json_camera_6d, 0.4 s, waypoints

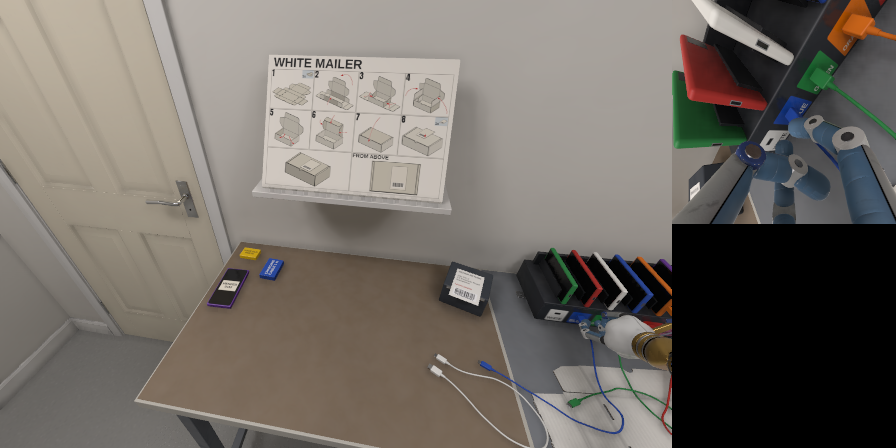R 649 243 756, 14 -2 99, -10 99 3, 23, tips 0 28 102, 12 6 145, -13 8 146. Base. Camera 721, 0 -80 -60
{"arm": {"position": [0.649, 0.243, 0.756], "rotation": [0.985, 0.102, -0.138, -0.098, 0.995, 0.030], "gripper": 0.023, "thumb": [0.000, 0.028, 0.102], "index": [0.012, 0.006, 0.145], "middle": [-0.013, 0.008, 0.146]}, "base": [0.000, 0.000, 0.000]}

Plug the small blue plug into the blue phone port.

{"arm": {"position": [0.605, 0.250, 0.727], "rotation": [0.999, -0.042, 0.020, 0.043, 0.999, -0.023], "gripper": 0.023, "thumb": [0.000, 0.028, 0.101], "index": [0.013, 0.008, 0.146], "middle": [-0.012, 0.008, 0.146]}, "base": [0.000, 0.000, 0.000]}
